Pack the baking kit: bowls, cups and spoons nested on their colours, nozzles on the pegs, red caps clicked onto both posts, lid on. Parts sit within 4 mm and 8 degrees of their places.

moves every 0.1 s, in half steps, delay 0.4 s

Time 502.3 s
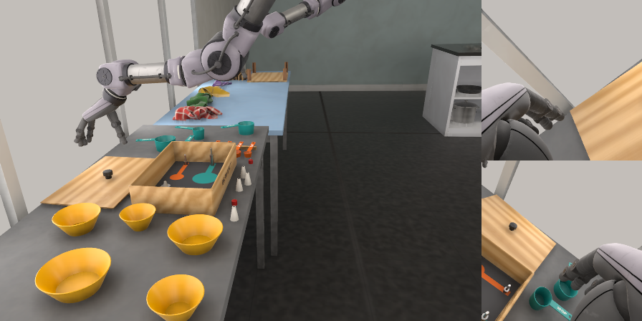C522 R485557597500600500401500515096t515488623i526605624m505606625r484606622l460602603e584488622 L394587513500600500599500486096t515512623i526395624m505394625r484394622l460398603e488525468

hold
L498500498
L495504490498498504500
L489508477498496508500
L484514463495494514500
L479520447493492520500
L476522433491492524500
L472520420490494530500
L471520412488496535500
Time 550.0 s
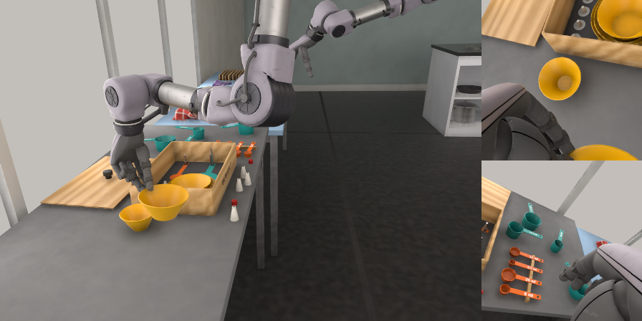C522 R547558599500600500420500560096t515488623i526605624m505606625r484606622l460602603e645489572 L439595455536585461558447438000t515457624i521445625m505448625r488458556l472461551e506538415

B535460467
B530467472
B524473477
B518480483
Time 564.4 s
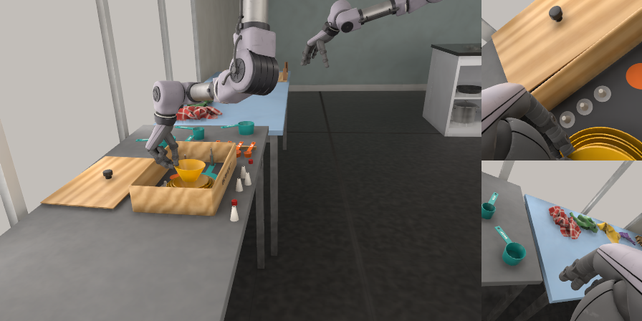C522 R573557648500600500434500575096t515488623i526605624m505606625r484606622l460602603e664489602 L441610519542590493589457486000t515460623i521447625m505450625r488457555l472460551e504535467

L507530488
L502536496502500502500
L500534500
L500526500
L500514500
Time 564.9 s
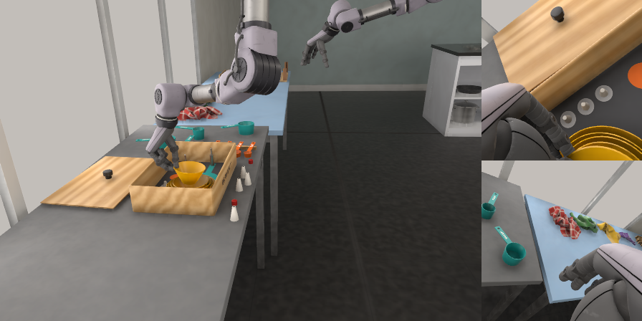C522 R573557648500600500434500575096t515488623i526605624m505606625r484606622l460602603e664489602 L441612518539592495591460485000t515460623i521447625m505450625r488457555l472460551e505534466

hold
hold
L500500500
Lt502479491i499510496m500510495
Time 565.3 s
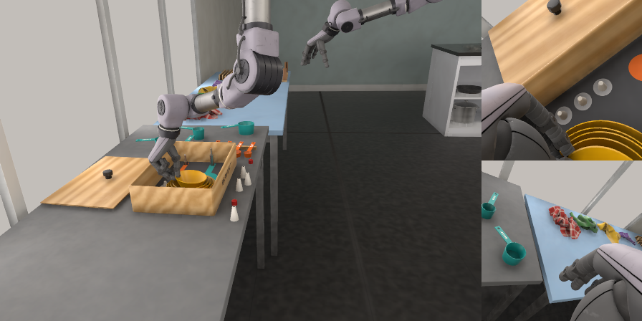C522 R573557648500600500434500575096t515488623i526605624m505606625r484606622l460602603e664489602 L442619517538592496591461485000t515460623i521447625m505450625r488457555l472460551e506535468

L500502500t500493498i500504499m500503499
Lt500501500i500499500m500499500
hold
L500498500t500500499m500499499
L500496500t500500499i500499500
L500494500t500502500i500497500m500497500
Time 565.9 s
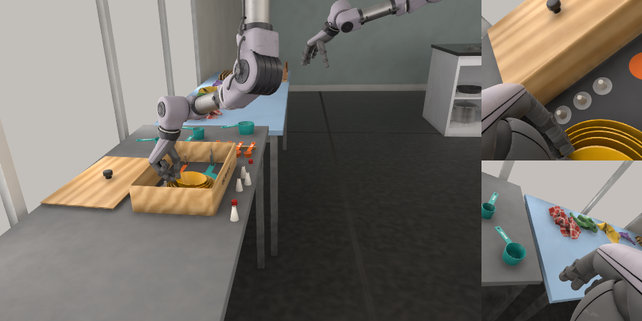C522 R573557648500600500434500575096t515488623i526605624m505606625r484606622l460602603e664489602 L442620517538592496591461485000t515461624i521447625m505450625r488457555l472460551e506535469

L500492500t500507500i501492500m500491500r500501503l500501502
L500492500t500511500i501489500m500486500r500501505l500501504
L500492500t500512500i501488500m500486500r500501505l500501505
L500492500t500508501r500501506l500501505
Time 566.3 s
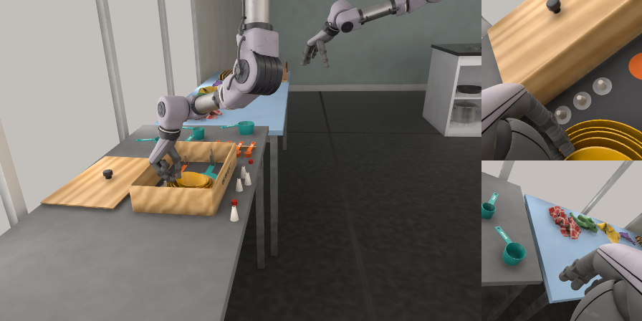C522 R573557648500600500434500575096t515488623i526605624m505606625r484606622l460602603e664489602 L442620517538592496591461485001t515463624i521446625m505448625r488457555l472460551e506535468

L500486500r500501505l500501504
L500480500r500501505l500501504
L500476500m500499500
L500478500
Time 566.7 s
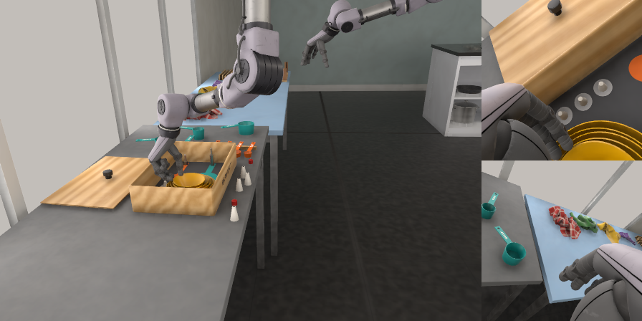C522 R573557648500600500434500575096t515488623i526605624m505606625r484606622l460602603e664489602 L442618517538592496591461485026t515474624i522433625m505434625r488459560l473461555e506535467

L500488500
hold
hold
L508500500500496502500t500501500i500498501m500498501
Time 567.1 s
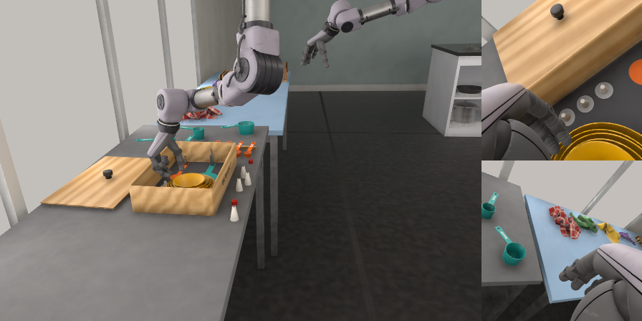C522 R573557648500600500434500575096t515488623i526605624m505606625r484606622l460602603e664489602 L442614517538592496591462485031t515476625i522431625m505431625r489460566l473462559e506534466

L518502503500488502500t500504500i500495501m500495501
L534506506500478500500m500495500
L546506509498472500500i500497500
L556508507498468500500
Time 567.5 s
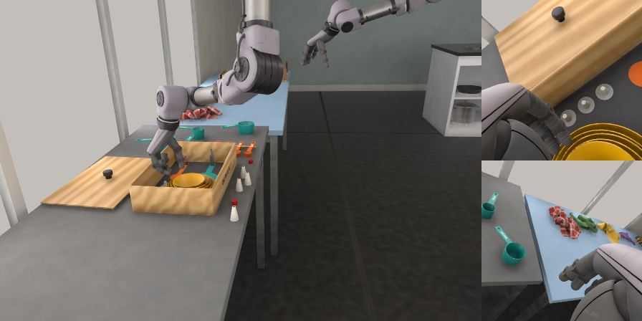C522 R573557648500600500434500575096t515488623i526605624m505606625r484606622l460602603e664489602 L442613517538592496591461485031t515476625i522431625m505431625r489460566l473462560e506534465

L558510507498464500500
L554510509498464500500
L550508509500468500500
L538506506500476500500
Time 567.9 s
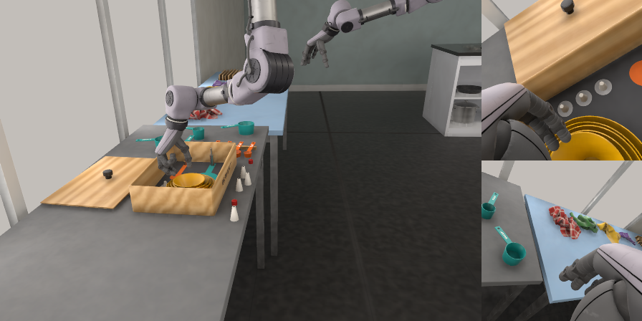C522 R573557648500600500434500575096t515488623i526605624m505606625r484606622l460602603e664489602 L448613518538593501593462499039t515480625i523426626m505426625r489460566l473462560e514535467

L524506503498486500500
L510514503500494500500
L504524500
L504528498500500500500
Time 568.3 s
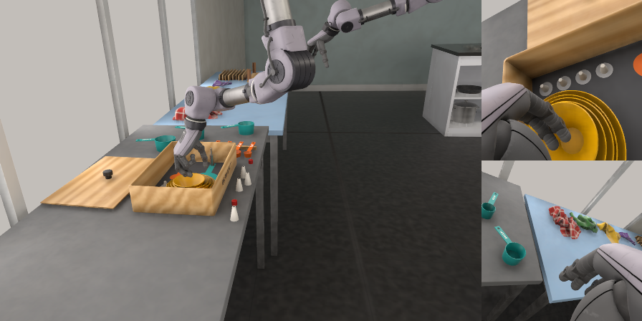C522 R573557648500600500434500575096t515488623i526605624m505606625r484606622l460602603e664489602 L460615520536593510590462523040t515480625i523426626m505425625r489460566l473462560e526534473

L508528498
L512518499
L510504501
L504484500
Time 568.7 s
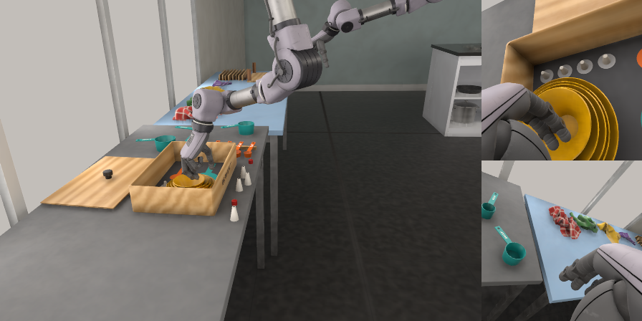C522 R573557648500600500434500575096t515488623i526605624m505606625r484606622l460602603e664489602 L464619521535593512588463530040t515480625i523426626m505425625r489460566l473462560e529535476

L496468500
L496462500
L500464500
L502478500
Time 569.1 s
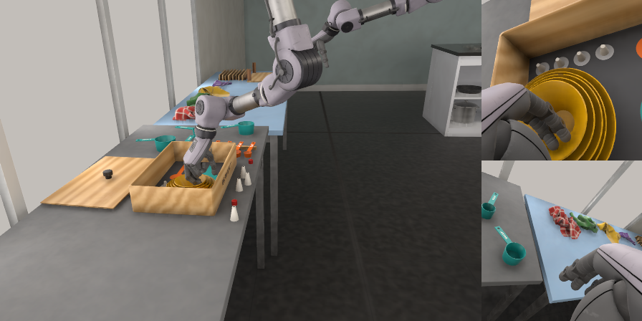C522 R573557648500600500434500575096t515488623i526605624m505606625r484606622l460602603e664489602 L466622521535593512588463530040t515480625i523426626m505425625r489460566l473462560e530534476

hold
hold
hold
L484494505498496502500t500503500i500497500m500498500
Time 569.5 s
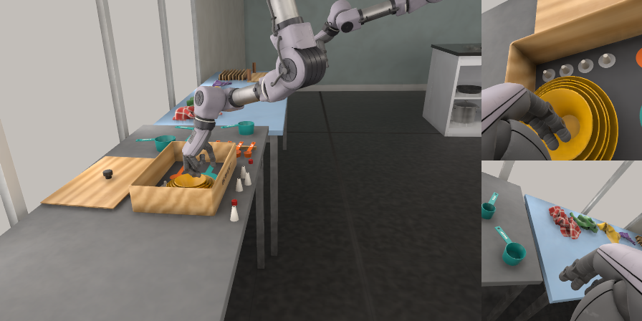C522 R573557648500600500434500575096t515488623i526605624m505606625r484606622l460602603e664489602 L465615521535593512588463530040t515480625i523426626m505425625r489460566l473462560e532533475

L465488510498492506500t500506500i501494500m500494500
L441478517495488512500t500510500i501491500m500491500
L425472522493482516500t500511500i501490500m500490500
L412468527493478518500t500512500i501489500m500489500
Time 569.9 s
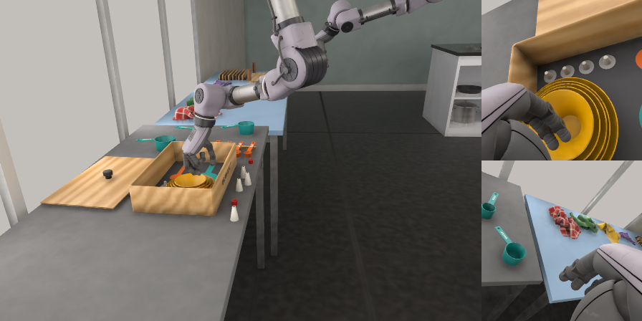C522 R573557648500600500434500575096t515488623i526605624m505606625r484606622l460602603e664489602 L465614521535593512588463530040t515480625i523426626m505425625r489460566l473462560e532533474

L416470525493480516500t500512500i501489500m500489500
L437476521493484512500t500512500i501489500m500489500
L459484514496490508500t500511500i501490500m500489500
L482494505t500511499i501489499m500489500
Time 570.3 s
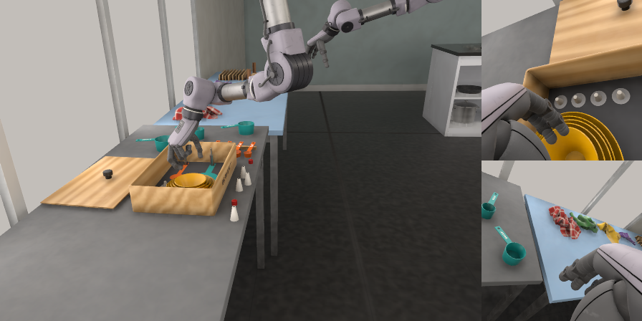C522 R573557648500600500434500575096t515488623i526605624m505606625r484606622l460602603e664489602 L451609525525596512587472541060t515491625i524416626m505415625r489460566l473462560e525536479

Lt501508498i501491498m500490500
Lm500494500
hold
hold
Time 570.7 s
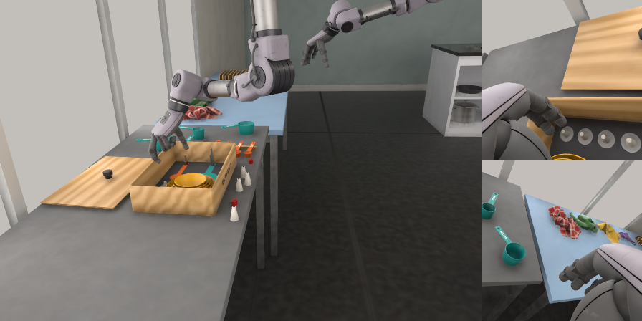C522 R573557648500600500434500575096t515488623i526605624m505606625r484606622l460602603e664489602 L438604529516598510584481551089t515506625i525401626m505401625r489460566l473462560e515539485

Lt500501500
hold
hold
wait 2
B503497500
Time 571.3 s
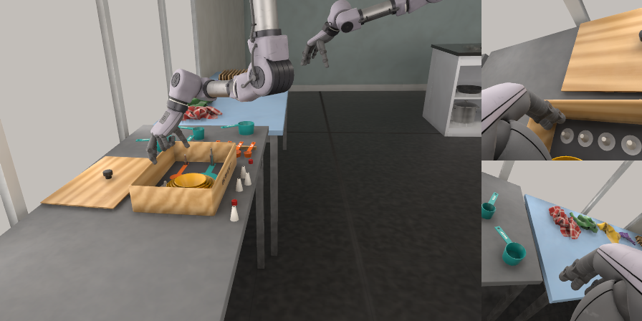C522 R573557648500600500434500575096t515488623i526605624m505606625r484606622l460602603e664489602 L438604529516598510584481551096t515512623i526398626m505394625r489460566l473462560e514540486

B510491500
B518485500
L500500504 B526479500
B532474500
B537468500
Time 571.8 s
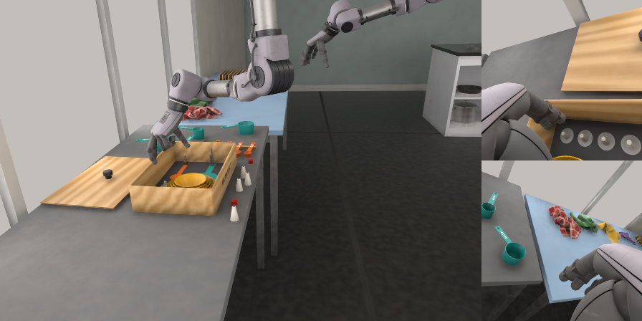C522 R573558649500600500434500575096t515488623i526605624m505606625r484606622l460602603e664489602 L438604530516598510584481551096t515513623i526398626m505394625r489460566l473462560e515540486

B542464501
B546461501
B550459500
B552457500
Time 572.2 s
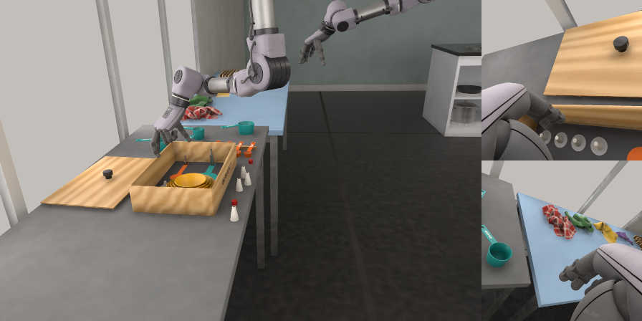C522 R572557665500600500434500575096t515488623i526605624m505606625r484606622l460602603e664489616 L437604546516598510584481551096t515513623i526398626m505394625r489460566l473462560e514540500

B551457500
B550457500
B549459500
B547461501
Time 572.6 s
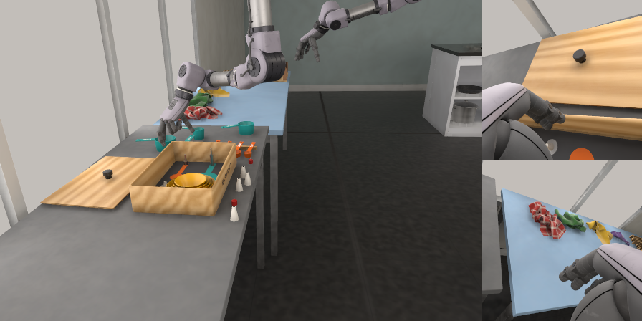C522 R572557696500600500434500575096t515488623i526605624m505606625r484606622l460602603e663489650 L437604577516598511584481551096t515513623i526398626m505394625r489460566l473462560e514540534

B542465501
B538468500
B533472500
L500500500 B526478500
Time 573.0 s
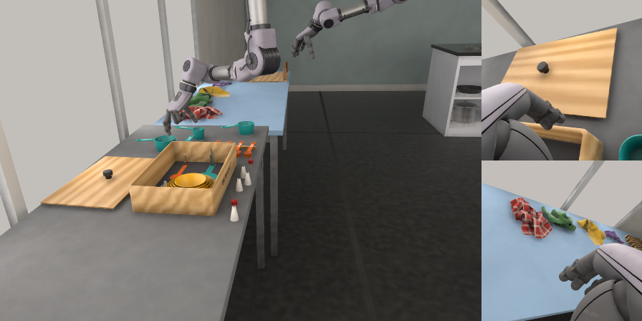C522 R571557722500600500434500575096t515488623i526605624m505606625r484606622l460602603e663489673 L436604603516598510584481551096t515513623i526398626m505394625r489460566l473462560e513540556

B520484500
B513490500
hold
hold
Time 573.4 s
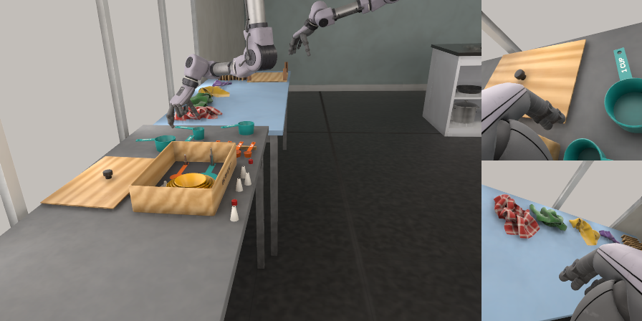C522 R571557743500600500434500575096t515488623i526605624m505606625r484606622l460602603e662489695 L436604624516598510584481551096t515513623i526398626m505394625r489460566l473462560e513540578

hold
hold
hold
hold
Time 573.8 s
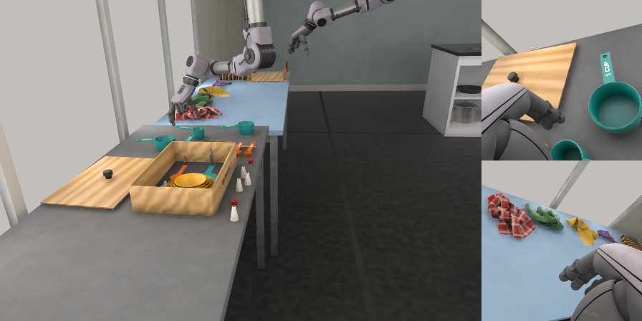C522 R570557749500600500434500575096t515488623i526605624m505606625r484606622l460602603e662489703 L436604629516598510584481551096t515513623i526398626m505394625r489460566l473462560e512540587

L486508505498496502500
L469518512496492506500
L445530523493486510500
L426540528491482514500
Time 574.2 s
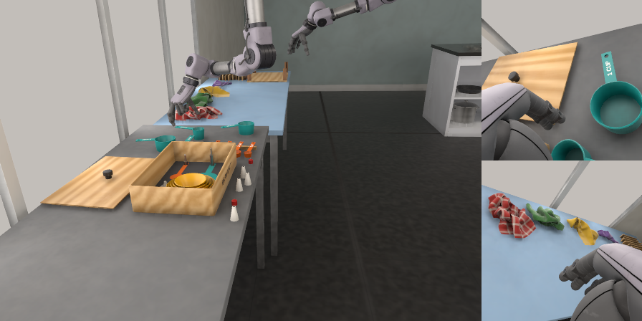C522 R570557748500600500434500575096t515488623i526605624m505606625r484606622l460602603e662489703 L436604629516598510584481551096t515513623i526398626m505394625r489460566l473462560e513540586

L418544534489480515500
L420544532489480513500
L439534525491484510500
L461520514494490508500
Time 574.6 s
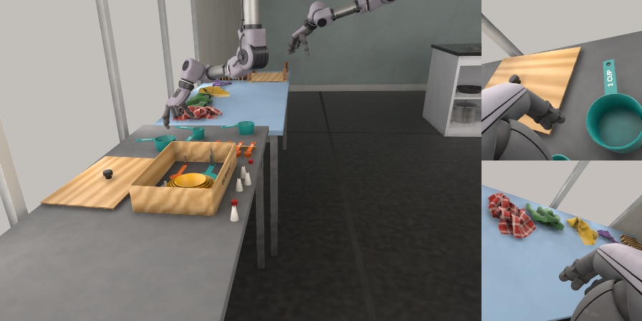C522 R570557748500600500434500575096t515488623i526605624m505606625r484606622l460602603e662489703 L427610632510599507580487559096t515513623i526398626m505394625r489460566l473462560e507541592

L482510507
L496502502500498502500
hold
hold
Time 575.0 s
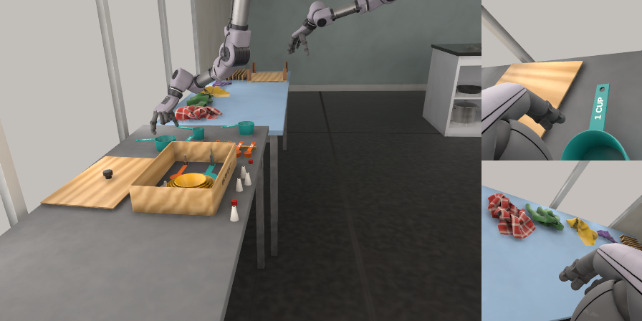C522 R570557748500600500434500575096t515488623i526605624m505606625r484606622l460602603e662489703 L411618638501600501572498569096t515513623i526398626m505394625r489460566l473462560e491540608

L502510500
L502524500
L504538502
L502546502
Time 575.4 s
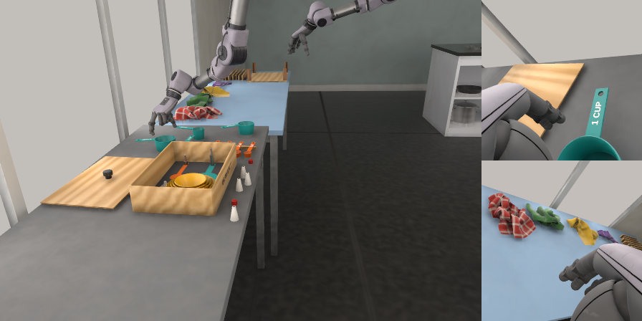C522 R570557748500600500434500575096t515488623i526605624m505606625r484606622l460602603e662489703 L410619639500600500571500570096t515513623i526398626m505394625r489460566l473462560e488539611

L502538502
L500526500
L500514500
hold
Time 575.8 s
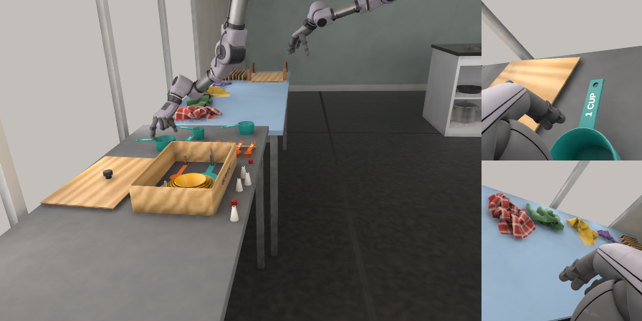C522 R570557748500600500434500575096t515488623i526605624m505606625r484606622l460602603e662489703 L410625639500600500571500570096t515513623i526398626m505394625r489460566l473462560e487538613

L500500500
hold
Lt500498501i500499500m500502500
Lt500495502i500503500m500505500
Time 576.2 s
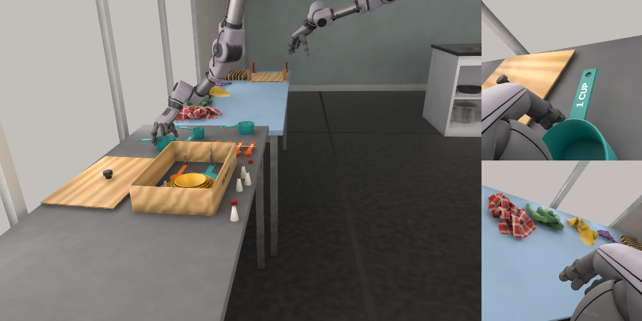C522 R570557748500600500434500575096t515488623i526605624m505606625r484606622l460602603e662489703 L410630639500600500571500570096t515513623i526398626m505394625r489460566l473462560e484537617

hold
Lt500495501i500503500m500505500
Lt500495500i500504500m500505500
Lt499495500m500505500
Lt499498500i500502500m500505500
Lt500501500i500498500m500505500
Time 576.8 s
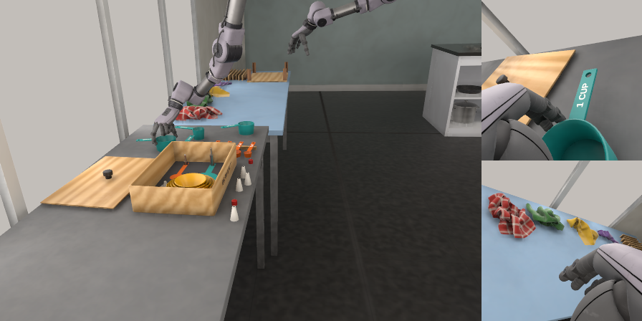C522 R570557748500600500434500575096t515488623i526605624m505606625r484606622l460602603e662489703 L410630639500600500571500570093t516508624i525401626m505398625r489460566l473462560e484537617

Lm500505500
Lt500495501i500501500m500501500
Lt500488502i500505501m500501500r500500498l500500498
Lt500487502m500501500r500500497
L500496500t500491501m500504500l500500497
